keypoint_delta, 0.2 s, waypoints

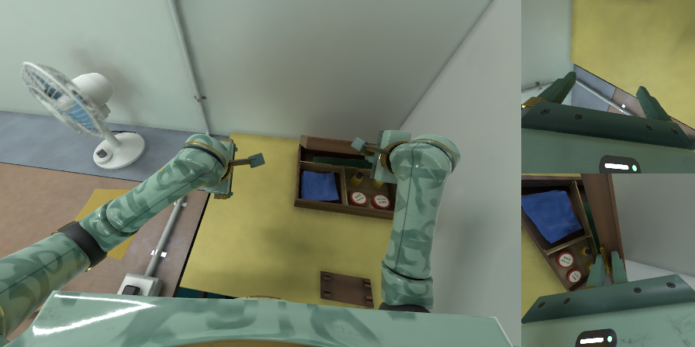R 297 417 364, 10 70 70, 10 -71 70, 14. L -80 443 325, 8 85 53, -9 53 -84, 110. Base. Head 3 54. Camera 1439, 0 81 58, 100 0 0

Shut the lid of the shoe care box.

R499505496501496504500502497 L500500500499503497500498504 B500500500 E501500
